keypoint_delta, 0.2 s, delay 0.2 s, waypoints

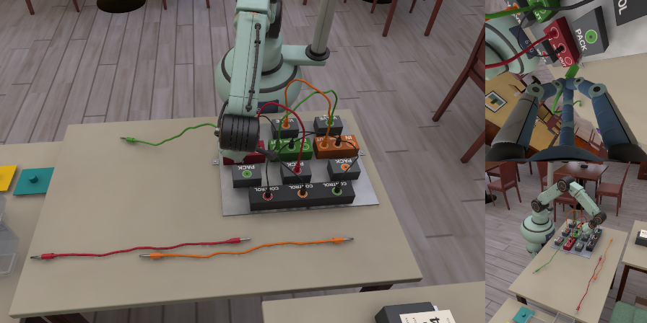R -13 710 660, -5 79 61, -79 34 -51, 0, tips 0 -7 147, 6 3 146, -5 8 148. Base. Camera 884, 1 76 65, 100 -1 0

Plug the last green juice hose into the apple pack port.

R537539486498484517495481523t500509495i492496495m509490493 B500501500
